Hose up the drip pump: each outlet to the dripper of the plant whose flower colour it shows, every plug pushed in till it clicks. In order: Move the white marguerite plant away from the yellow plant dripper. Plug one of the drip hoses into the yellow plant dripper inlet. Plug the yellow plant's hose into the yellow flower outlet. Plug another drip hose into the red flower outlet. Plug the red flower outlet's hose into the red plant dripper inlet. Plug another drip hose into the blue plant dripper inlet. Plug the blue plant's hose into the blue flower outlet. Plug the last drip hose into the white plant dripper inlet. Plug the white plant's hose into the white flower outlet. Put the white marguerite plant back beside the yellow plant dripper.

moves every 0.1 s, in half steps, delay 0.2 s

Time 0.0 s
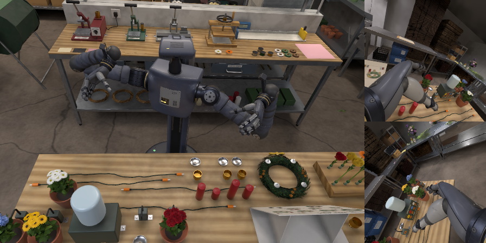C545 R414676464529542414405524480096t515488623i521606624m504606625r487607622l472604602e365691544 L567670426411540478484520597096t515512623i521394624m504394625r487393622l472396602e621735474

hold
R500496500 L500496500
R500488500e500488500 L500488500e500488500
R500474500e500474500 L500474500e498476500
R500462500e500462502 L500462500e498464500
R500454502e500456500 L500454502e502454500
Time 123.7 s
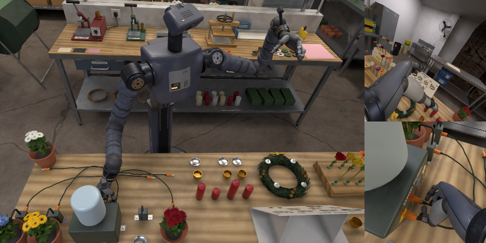C545 R431770378534585460406534493005t518532606i518561608m506543574r490540566l479539560e423745475 L623629493455540420419519556096t515512623i521394624m504394625r487393622l472396602e626694565

Rt500503500
hold
R500500498t500502498i500496498m500500499r500500499l500500499
R502500496t500502500i500499500m499500500r500500499l500501500
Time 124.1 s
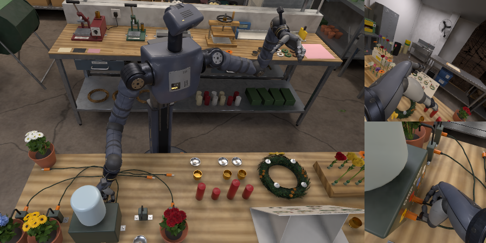C545 R431770378534585460406534493002t518534607i519558608m506543574r490540566l479539560e423745475 L623629493455540420419520556096t515512623i521394624m504394625r487393622l472396602e626694565

R502498492t500502499i500496498m500500499l500500499
R504496488t500505497i501493496m500500497r500500497l500500498
R506494482t500500501i500501500m500500501r500500501l500500501
R508492478r500500501l500500501
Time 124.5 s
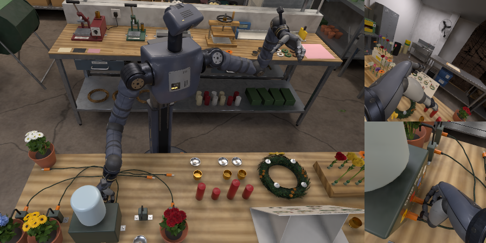C545 R431770378534585460406534494000t517537605i519557607m506543573r490540565l479539558e423745474 L623629494455540420419520556096t515512623i521394624m504394625r487393622l472396602e626694565

R510492474m500500502
R508494470 L502502494
R508492468
R508492466i500497501
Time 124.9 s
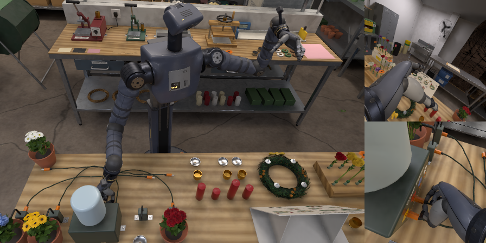C545 R432770377534586461406534495000t517536607i518560608m506543574r490540566l478539559e424745472 L623629494455539420419520556096t515512623i521394624m504394625r487393622l472396602e626694565

R506492464i501495500
R506494462i501494500 L502502486
R508494462i501493499
R508492460i501493499
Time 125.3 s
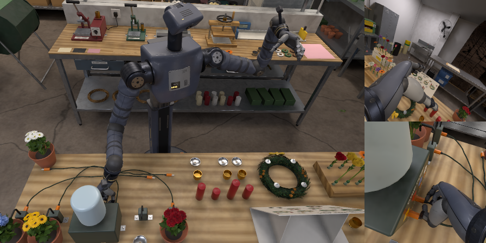C545 R432769377533586461406534496001t517536607i518561608m506543574r490540566l478539559e424745471 L623629495455539420419520556096t515512623i521394624m504394625r487393622l472396602e626694565

Ri501492499
R508494460i501491499
hold
Ri502490498
R508494462t500494500i501496498
R504496480t499489500i500503498
R502498498t500490500i500504498e486498518
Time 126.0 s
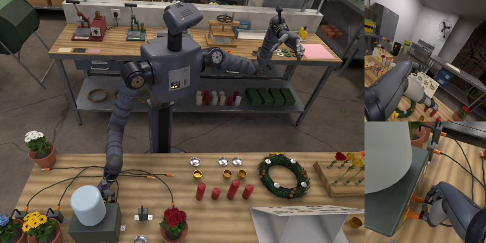C545 R432769377533586461406534496002t517535607i518561609m506543574r490540566l478539559e425745471 L623629496455539420419520556096t515512623i521394624m504394625r487393622l472396602e626694565

R498500502i500504498 L502502484
R496500502i500503499
R496498502i500503500
R496498502i500503500 L498498502
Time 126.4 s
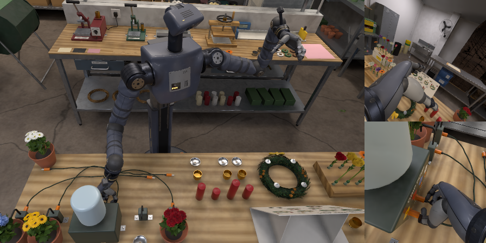C545 R433770377534585460406534494014t517526607i518565607m506543574r490540566l478539559e423745474 L623629493455540420419519555096t515512623i521394624m504394625r487393622l472396602e626694565

Ri500502501
R500500500
R496490504
R494478510500498500500 L500500504
